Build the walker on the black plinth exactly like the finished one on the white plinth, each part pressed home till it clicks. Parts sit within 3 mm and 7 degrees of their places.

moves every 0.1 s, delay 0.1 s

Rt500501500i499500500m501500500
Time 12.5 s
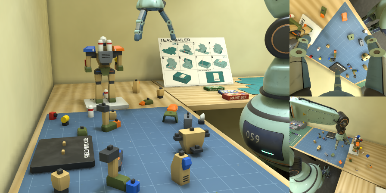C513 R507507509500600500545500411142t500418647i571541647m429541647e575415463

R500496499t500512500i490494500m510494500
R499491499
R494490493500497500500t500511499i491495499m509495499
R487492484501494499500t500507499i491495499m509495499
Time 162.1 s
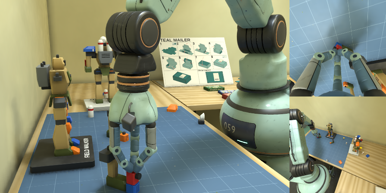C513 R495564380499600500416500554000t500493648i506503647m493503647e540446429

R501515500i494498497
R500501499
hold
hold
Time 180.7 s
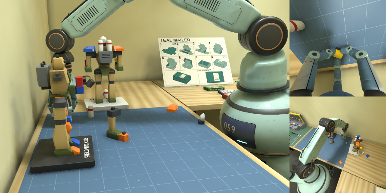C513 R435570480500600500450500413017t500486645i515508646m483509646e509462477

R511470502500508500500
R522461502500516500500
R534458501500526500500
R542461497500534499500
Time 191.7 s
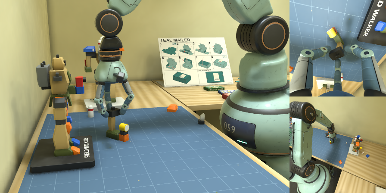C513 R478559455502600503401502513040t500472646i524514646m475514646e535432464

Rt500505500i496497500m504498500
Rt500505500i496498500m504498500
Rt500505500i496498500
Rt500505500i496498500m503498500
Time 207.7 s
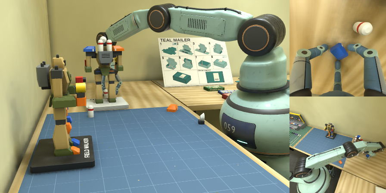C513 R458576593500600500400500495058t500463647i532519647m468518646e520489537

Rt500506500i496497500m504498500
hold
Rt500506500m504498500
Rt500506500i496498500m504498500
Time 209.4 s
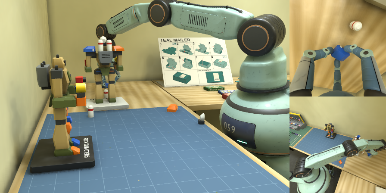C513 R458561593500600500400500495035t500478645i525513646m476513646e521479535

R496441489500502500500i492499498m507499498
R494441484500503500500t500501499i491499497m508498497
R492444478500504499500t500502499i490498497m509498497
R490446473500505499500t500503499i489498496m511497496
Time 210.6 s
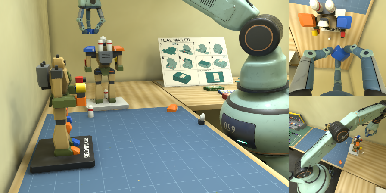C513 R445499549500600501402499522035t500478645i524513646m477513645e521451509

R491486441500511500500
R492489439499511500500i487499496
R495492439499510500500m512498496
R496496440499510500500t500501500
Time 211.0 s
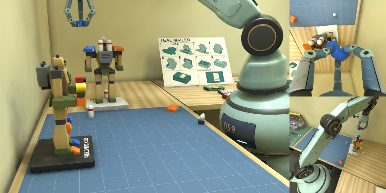C513 R441494523500600501407500538035t500479645i524513646m476513645e523444495

R497499439499511500500i488499496m511498496
R498501439500511500500
R500503439500510500500
R502506440499510500500m512498496
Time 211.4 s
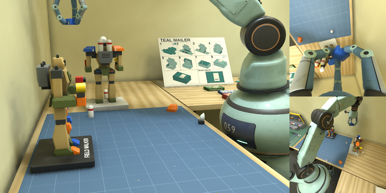C513 R439494496500600501415500552035t500479645i524513646m476514645e525439482

R504509440499511500500t500500499
R504510440499511500500
R506513440499510500500
R507515441500510500500m512499496
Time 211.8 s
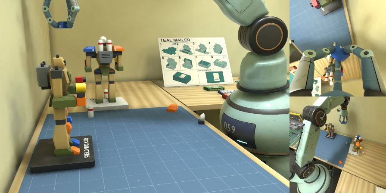C513 R441499466500600501425500567035t500478645i524513646m476514645e527438471

R510517443500510500500t500504499i491495497m508495497
R511520445499509500500
R510522452499508501500i491496497
R509522462499507500500m509497497
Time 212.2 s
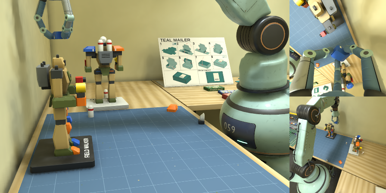C513 R445506444501600501434500575034t500479645i524512645m476512645e529438462

R507518476499504500500
R504514488499502500500
R501507496i491498497
R500502500500500500500
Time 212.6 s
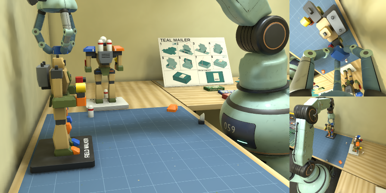C513 R447513435500600500439500579034t500479645i524512645m476513645e529438459

hold
R500500500
R500500500500501500500m510498497
R499500499500505500500
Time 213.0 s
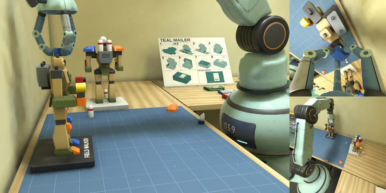C513 R447513435500600500439500579034t500479645i524512645m476513645e529438459

R499501498501509500500
R499501497501513500500
R499501496501515500500i490498497
R499501496501514501500
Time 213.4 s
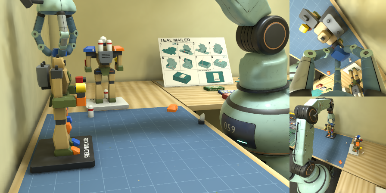C513 R447514434500600502457499590034t500479645i524512646m476513645e529440458

R499501497501511501500
R500500498501506500500
hold
Ri490498497
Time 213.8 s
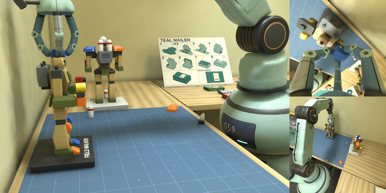C513 R446514433500600503464497593034t500479645i524513646m476513645e528440457

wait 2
R501501500499501501500
R501503500498501501500
R500504501
R500506501i490499497
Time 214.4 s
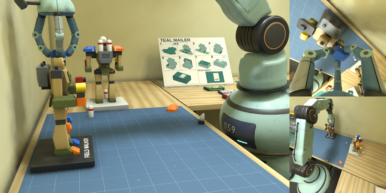C513 R447515433499600501465499594034t500479645i524513646m476513645e529439458

R500507500
R500505499
R500503500
hold
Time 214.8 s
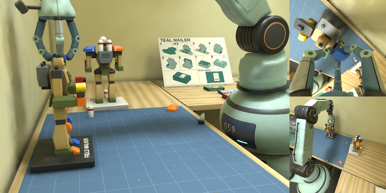C513 R447517433499600501465499594034t500479645i524513646m476513645e529439458

Ri490498497
hold
Rt500502499i492499498m508498498
Rt500501499i497499499m503499499
R500499500t500499500i501500500m499500500
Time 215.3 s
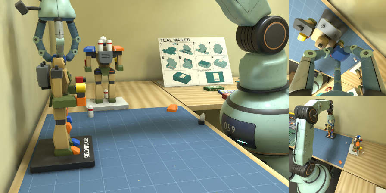C513 R447517433499600501465499594035t500479645i524513646m475513646e529439458

Rt500497500i502501500m498501500
hold
hold
hold
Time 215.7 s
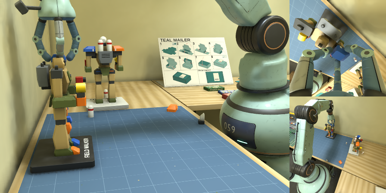C513 R447517433499600501465499594039t500476645i526514646m474514646e529439458

Rt500496501i499500500m501500500
R500499500t500495501i500501500
Rt500495502m500501501
R500499500t500497501i500501501
R500499500t500498501
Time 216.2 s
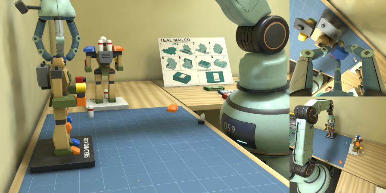C513 R447517433499600501465499594043t500472646i526515646m474515646e529439458

R500498500t500498500
R500494500
R500490500
R500488500
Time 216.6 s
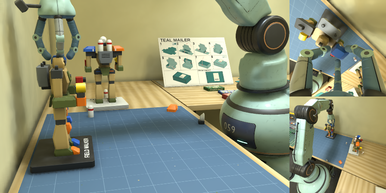C513 R447515433499600501465499594044t500470646i526515647m474515647e529439458

R500489500
R500493500
hold
hold
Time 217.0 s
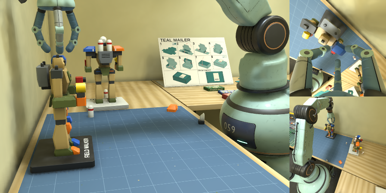C513 R447511433499600501465499594045t500470646i526515647m474515647e529439458

hold
R500500500500499500500t500504500i495497500m505497500
R500500500500498500500
R499500500500496500500t500504501i495497500
R499500501500494500500t500504501i495497500m505497500
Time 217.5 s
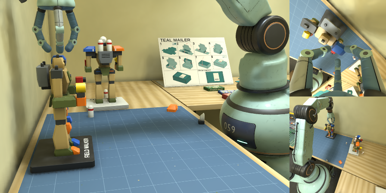C513 R446511433499600501462499592036t500473646i521513647m478513647e529439458

R499500501499493500500t500505500i495497500m505497500
R499500501499493500500t500506500i495497500
R499500502500493500500t500506500i495497500m505497500
R500500501500493500500t500505500i495497500m505497500
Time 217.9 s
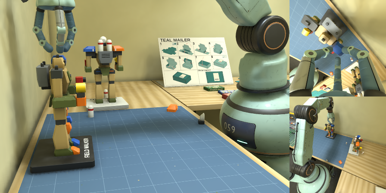C513 R446511434499600500453499588025t500479647i517510647m482510647e529439459

R500500501500493499500t500506500i495497500m505497500
R499500501500494499500t500506500i495497500m505497500
R498501501500495500500t500506500i495497500m505497500
R499502502499496500500t500506500i495497500m505497500
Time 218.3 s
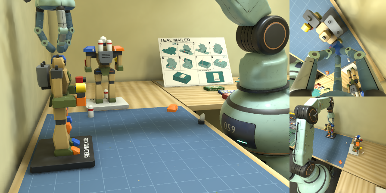C513 R446511434500600500444500583010t500487647i511506647m488507647e529439459

R500502501t500506499i495496499m505497499
R500502500500499500500t500506499i494496499m505497499
Rt500505500m505497500
Rt500504498i494497497m505497497
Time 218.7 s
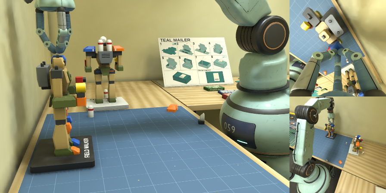C513 R446512434500600500442500582000t500492647i507504647m492504647e529439459

Rt500505498i494496496m506497497
Ri493496496m506496496
Rt500505498
R500503499
R500505499
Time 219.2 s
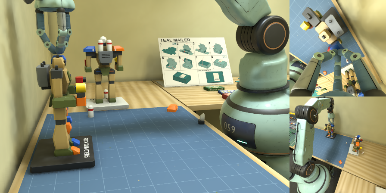C513 R446513434500600500442500582000t500493647i506504647m493504647e528439459

R501506498
R501508498t500509496i489493494m511494494
R501510498t500518489i477486483m523487484
R500511497t500526482i468481471m532482472
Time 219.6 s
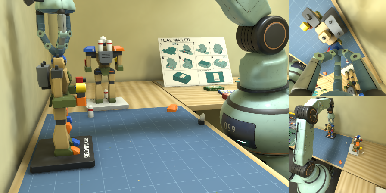C513 R446513434499600500442500582000t500494646i505504647m494503647e529439459

R500512497i468480470m532482471
R501512497
R501512497i469480471m531482472
R501513497
R501514497
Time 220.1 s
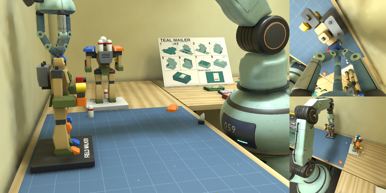C513 R446513434499600500442499582000t500495646i504504646m494503646e529439458

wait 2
R499499499t500520486i473483476m527484477
R499496499t500502495i492493491m509495491
R500492500t500481500i515507499m486508499
R501488503t500474501i523513501m478513501
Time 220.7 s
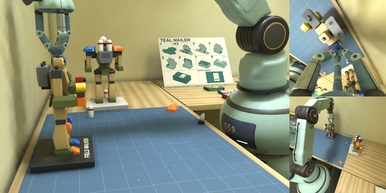C513 R446512433500600500442500582000t500492645i505503645m494503645e528440458

R501487512500502500500i522513502
R502491523500503500500
R503499536501505501500
R504507547501506501500m498502500
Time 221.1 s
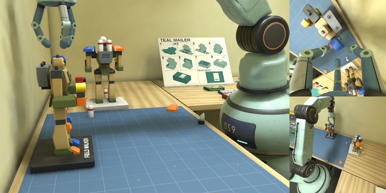C513 R447508443499600500446499584047t500468647i527516646m473515647e531436463

R504515551501507501500
R504521552501507501500
R504525551501507501500
R504529551502507501500
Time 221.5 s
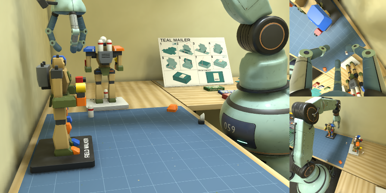C513 R449515463498600501454498589049t500468647i528516646m472516647e534432471

R504531548502506501500
R504533546501506501500
R503536544501506501500
R503540542501506500500
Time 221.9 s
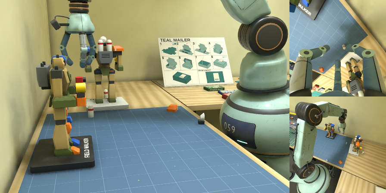C513 R451532487497600503464496593049t500468647i528516646m472516647e532433478

R503543538501505501500
R503545533501504501500
R502542524501503501500
R501537515501502501500
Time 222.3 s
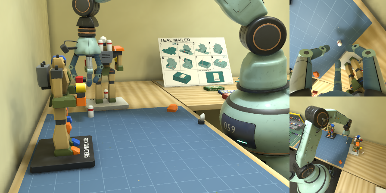C513 R452549500497600504470495595049t500468647i528516646m472516647e525440484

R501526507
R500516502
R500508500
R500502500500500500500
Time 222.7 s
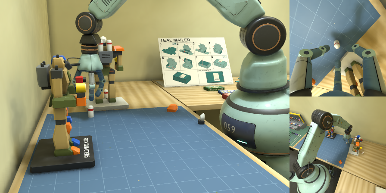C513 R453559503496600504471495596049t500468647i528516646m472516647e522443485

hold
hold
R500506500t500504500i496498500m503498500
R500512500t500503499i497499499m503498499
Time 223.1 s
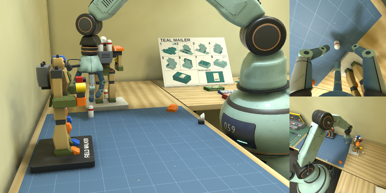C513 R453560503496600504471495596048t500468647i528516646m472516647e521444485

R500517499500500501500t500503500i497498500m503498500
R501520499t500503499i498499499m503498499
R501518500t500501500i499499500m501499500
R500514500t500502500i498499500m503498500
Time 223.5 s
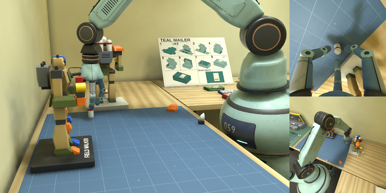C513 R453568503495600504471494596040t500472646i525514646m476514646e519447485

R500508500t500499501i500500501m500500501
hold
Rt500499500
hold
Rt500506500i496497500m505497500
Rt500505500
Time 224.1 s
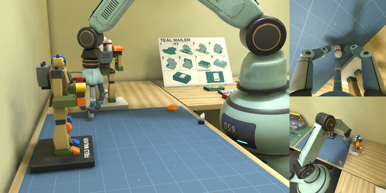C513 R453570503495600504471494596039t500473647i524514647m477513647e518448486

Rt500505500i496497500m505497500
Rt500506500i495498500m505497500
Ri495498500m505497500
Rt500505500i495498500m505497500
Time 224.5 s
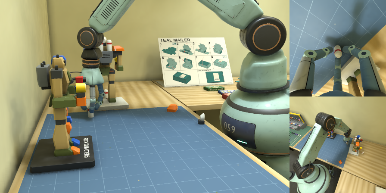C513 R453570503495600504471494596027t500479647i519511647m482510647e518448486

Rt500505500i495497500m506497500
Rt500505500i495497500m506497500
Rt500505500i495497500m506497499
Rt500503499i496498498m505497498
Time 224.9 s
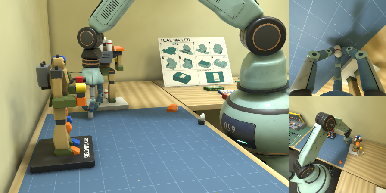C513 R453570503495600504471494596017t500484647i515509647m487508648e518448486

Rt500507496i490494494m511494493
Rt500512493i484491490m516491489
R500499500t500513493i483490490m517490489
R500493500
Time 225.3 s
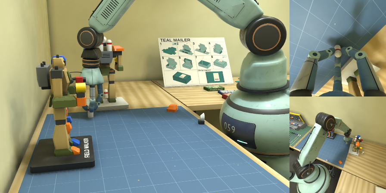C513 R453570503495600504471494596014t500485646i514508646m488507647e518448486

R500485499
R499473494501498500500m516491490
R498461488501496500500
R497452478500493500500
